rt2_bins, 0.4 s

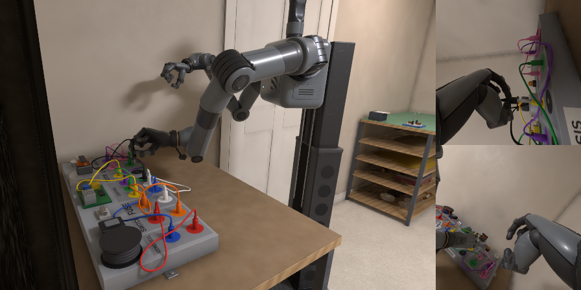R 530 -103 334, 38 40 -83, 61 57 55, 9, tips 17 29 108, 26 64 109, 6 44 75, -13 40 67. L 654 137 120, 73 57 -37, -68 58 -45, 0, tips 15 -34 108, 25 -56 109, 6 -45 63, -14 -43 56. Base. Camera 498 1038 408, -15 -95 -28, -99 15 4

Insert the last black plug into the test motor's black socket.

0 128 128 128 128 128 128 231 128 128 128 128 128 128 128 128 128 128 128 128 128 127 121 128 127 128 255 128 128 128 128 128 128 128 128 128 128 128 128 128 128 128
